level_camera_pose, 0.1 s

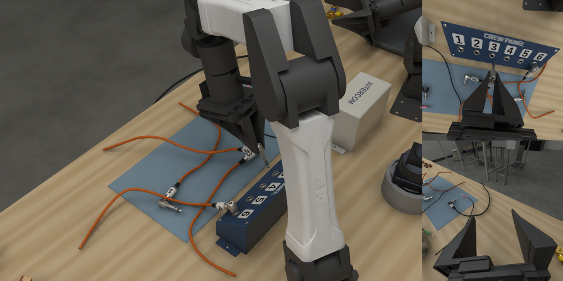R 261 605 1050, -93 36 -2, -7 -13 99, 75. L 63 621 629, 20 96 -18, -65 -1 -76, 13. Camera 724, -2 69 72, 100 3 0
R565651513407536498493487599075 L516655407520596482435499424013

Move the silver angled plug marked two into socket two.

L521655412520596482435499424003
